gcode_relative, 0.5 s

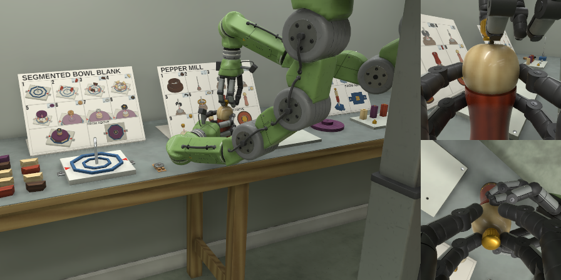R 586 55 193, 0 0 -100, -54 84 -1, 15, tips 18 -15 147, 18 15 146, -18 16 147, -18 -16 146. L 600 66 128, 37 -92 14, -93 -38 0, 49, tips 19 32 146, 18 -33 146, -18 -29 146, -18 29 146. Base. Camera -634 949 603, 78 -52 -34, -55 -83 2

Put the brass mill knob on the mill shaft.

T1 G91 G1 X-0.4 Y16.4 Z-0.3 A0.3 B-0.1 C-57.4 S15.3
T1 M100 (middle) 0.0 -1.1 -0.2
T1 M100 (ring) 0.0 1.1 0.6
T2 G91 G1 X0.0 Y0.0 Z0.0 A0.0 B0.0 C0.0 S34.0
